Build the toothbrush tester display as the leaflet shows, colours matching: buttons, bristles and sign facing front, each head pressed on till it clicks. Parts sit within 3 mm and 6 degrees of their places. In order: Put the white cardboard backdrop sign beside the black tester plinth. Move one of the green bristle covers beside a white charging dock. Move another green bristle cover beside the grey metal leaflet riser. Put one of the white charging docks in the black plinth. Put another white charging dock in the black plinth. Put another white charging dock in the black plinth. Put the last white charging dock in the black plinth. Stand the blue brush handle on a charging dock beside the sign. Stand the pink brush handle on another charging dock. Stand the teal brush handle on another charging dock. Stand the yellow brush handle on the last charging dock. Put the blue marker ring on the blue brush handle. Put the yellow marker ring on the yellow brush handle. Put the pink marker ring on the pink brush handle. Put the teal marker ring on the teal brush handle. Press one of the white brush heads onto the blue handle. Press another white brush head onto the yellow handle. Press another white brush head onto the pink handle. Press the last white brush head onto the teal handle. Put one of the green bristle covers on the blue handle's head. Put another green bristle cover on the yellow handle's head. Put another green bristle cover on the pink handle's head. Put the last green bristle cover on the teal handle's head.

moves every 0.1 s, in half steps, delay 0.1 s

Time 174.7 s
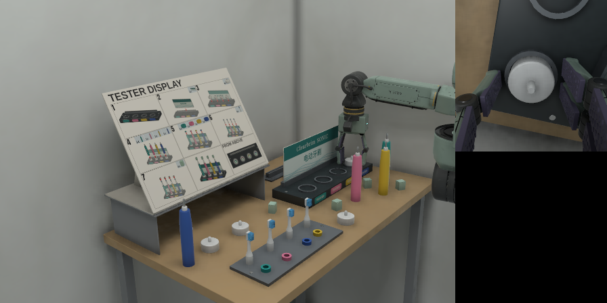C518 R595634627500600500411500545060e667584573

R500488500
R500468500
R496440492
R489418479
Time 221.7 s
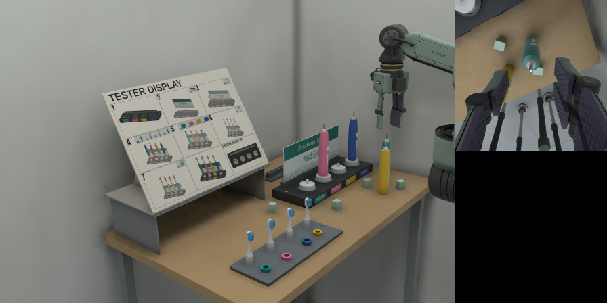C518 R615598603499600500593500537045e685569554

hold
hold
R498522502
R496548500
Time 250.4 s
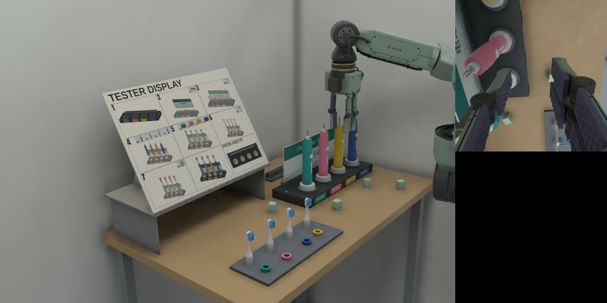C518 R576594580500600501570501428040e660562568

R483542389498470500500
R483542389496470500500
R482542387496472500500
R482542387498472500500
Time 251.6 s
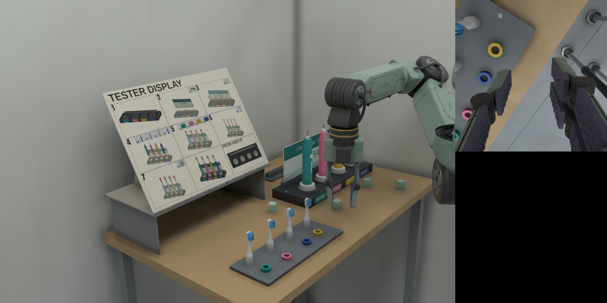C518 R562619514500600501598500483040e629562577

R412550470498470500500e384536502
R416546498498476502500e422530496
R438542509498484502500
R464536508500490502500
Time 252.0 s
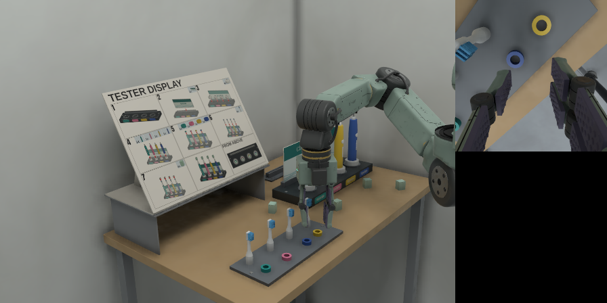C518 R546629509501600500600499502040e605568578

R486522503
R496508500
hold
hold
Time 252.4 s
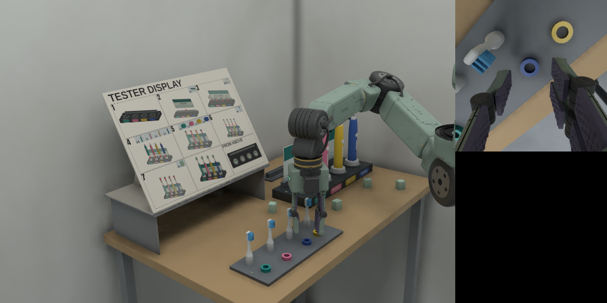C518 R543633509500600500600500505040e601570578

R498518500500500500496
R496536502
R498540500
R500530500
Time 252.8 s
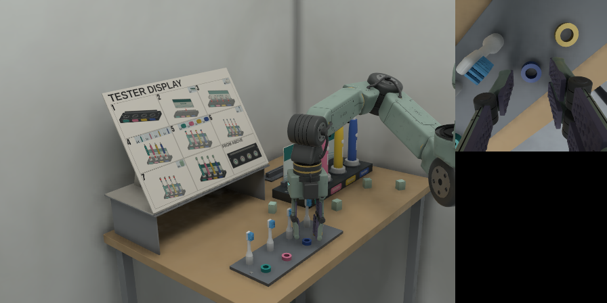C518 R542637510500600500600500505036e601572578

R500514500
R500506500
hold
hold
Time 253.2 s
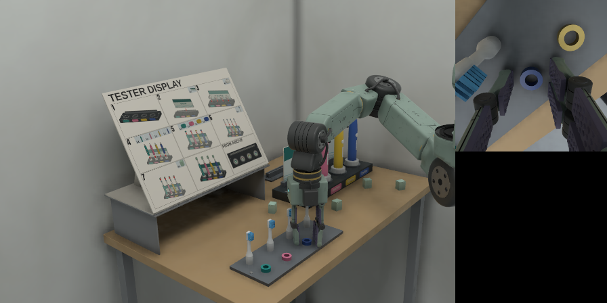C518 R542640510500600500600500505036e600573578

R500500500498500500464
hold
hold
hold
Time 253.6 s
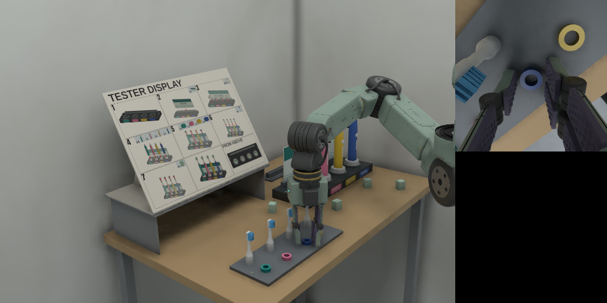C518 R542640510500600499600500505025e601574579

hold
hold
R500496500
R500474502
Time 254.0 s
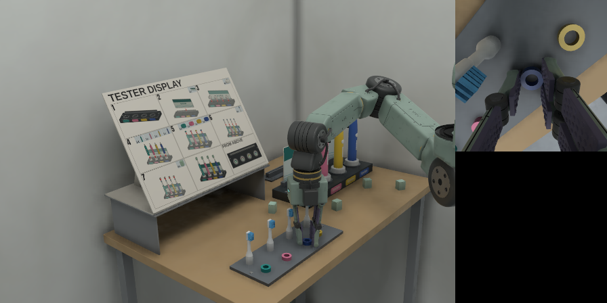C518 R542640510500600499600500505020e601573579

R504450508
R515428523e538482502
R530416541e560486507
R543424560e581496512
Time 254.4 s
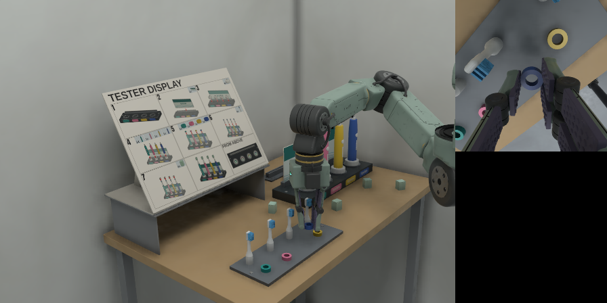C518 R544629513500600499600500505020e605570579

R552438576e597506515
R558454585e605516513
R560462589e605526509
R562468589e610510495
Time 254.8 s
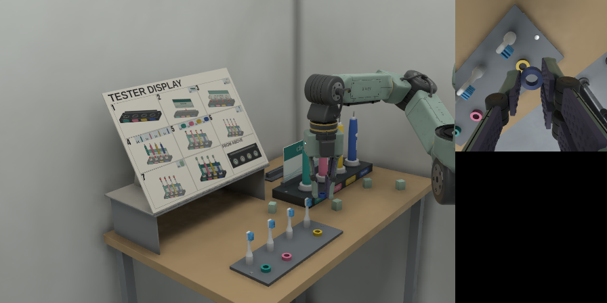C518 R555617528499600499600501505020e624572581

R563468591e615498484
R563468591e615482470
R561468591502500500500e604488467
R559468593e594486461
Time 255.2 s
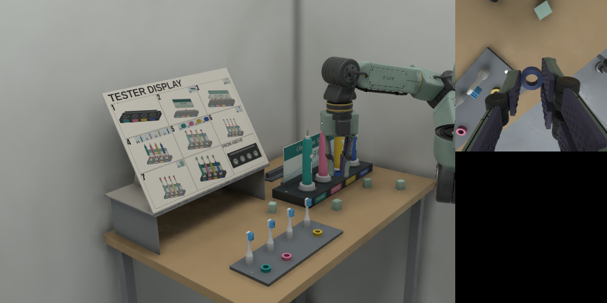C518 R569609549499600499600501505020e652572576

R555468595e578484460
R549468598e558488467
R543468600e546478466
R537470602e531482474
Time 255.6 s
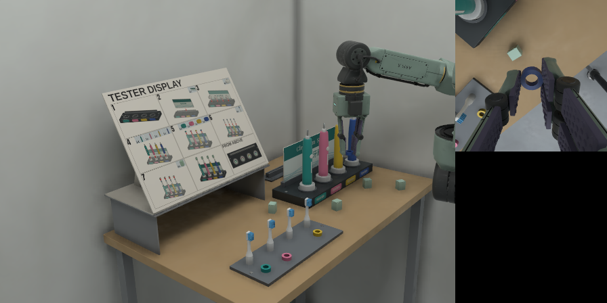C518 R579603566499600499600501505020e664570571

R533468604
R529468609
R525468607e496474490
R521468605e488466491
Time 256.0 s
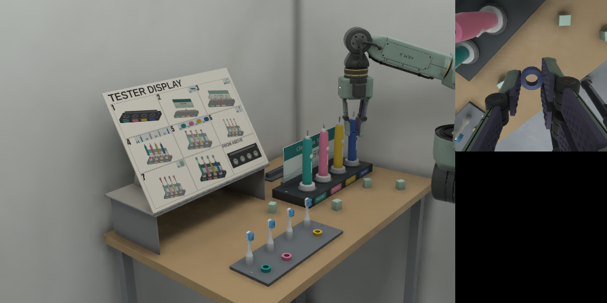C518 R586596587499600499600501505020e668569568

R523466609
R523470609
R523472607
R521474601
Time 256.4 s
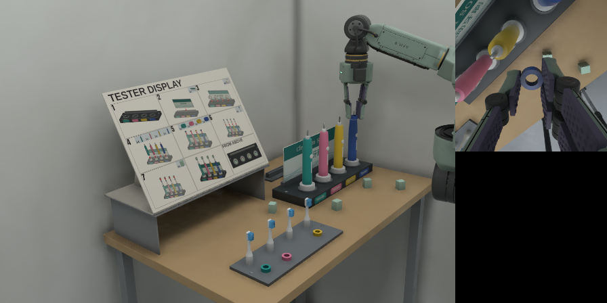C518 R591590609499600499600501505020e664564568

R519482593
R511498568
R506512542
R503512518
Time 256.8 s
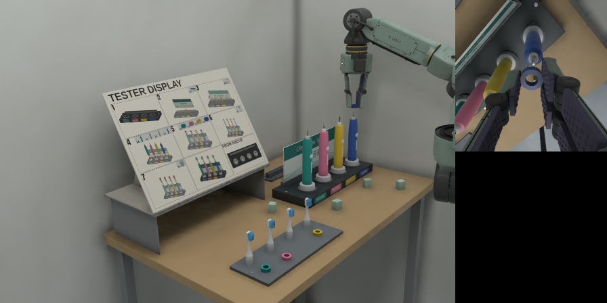C518 R595587625499600499600501505020e657563571

R500508506
hold
hold
R500506500
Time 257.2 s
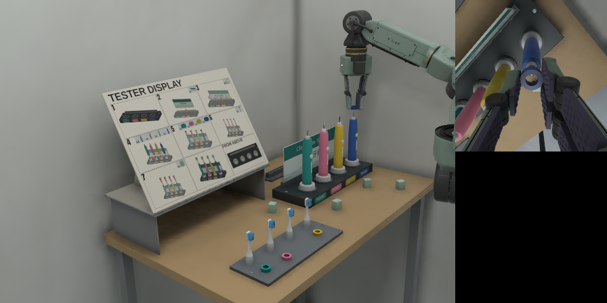C518 R595588626500600500600500505020e656564572

R500512500500500498500
R500518500
R498520500
R500522500
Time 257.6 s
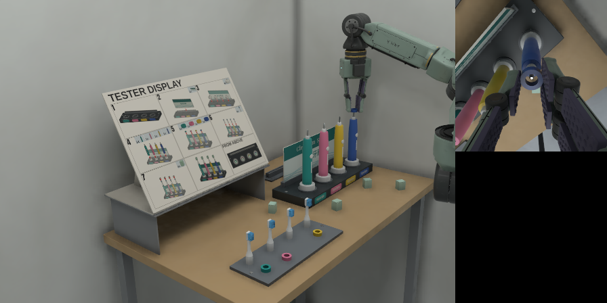C518 R595591626501600500600499505020e657565572

R500524500
R500526500
R500522500
R500512500
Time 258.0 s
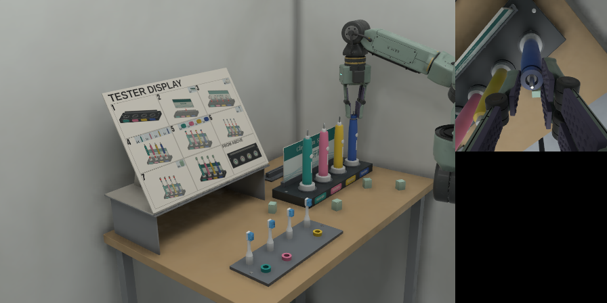C518 R595596626501600500600499505020e658567572

R500504500
hold
hold
R500502500500500500516
hold
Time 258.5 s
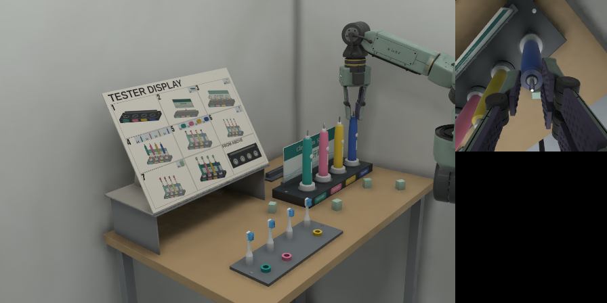C518 R595597626500600500600500505020e659568572

R500502500
hold
hold
hold
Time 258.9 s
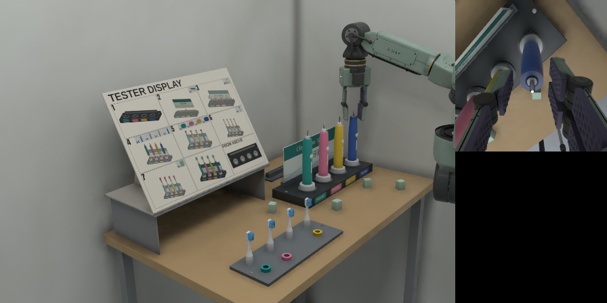C518 R595597626501600500600499505036e659568572

R500488500
R500470500
R493450484
R482442457
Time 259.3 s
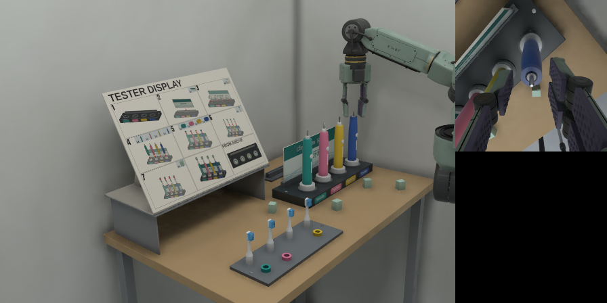C518 R595593626500600500600500505036e658567572

R470454429
R463480408
R461506400
R459518398
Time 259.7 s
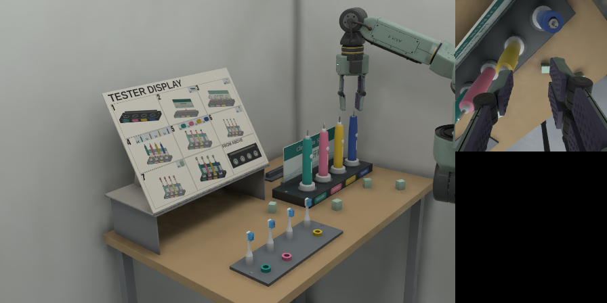C518 R589586611501600501600499505036e659561569

R457522398e510506500
R457524396e502516508
R459526396
R459524394
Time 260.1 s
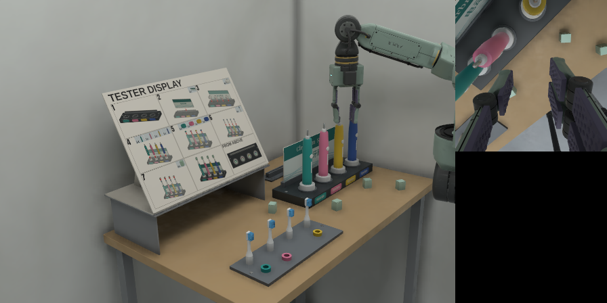C518 R580590590501600501600499505036e661562568

R457522396e484494505
R457522398e475502513
R457524398e471496511
R457524394e464484506
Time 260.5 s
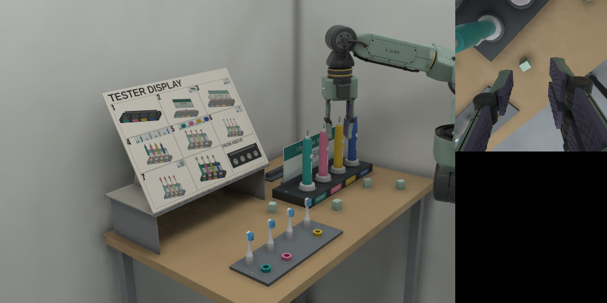C518 R571595569501600501600499505036e658561569

R457524392e456482506
R457524394e441502521
R457526396e429508526
R457528396e415516530
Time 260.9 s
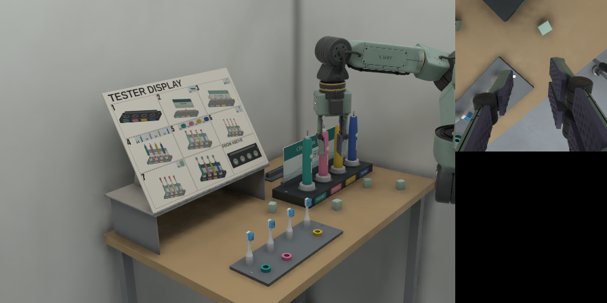C518 R561600545501600501600499505036e644559573

R459534398e413510522
R461546404e407522523
R466564418e413530520
R473582435e419554526
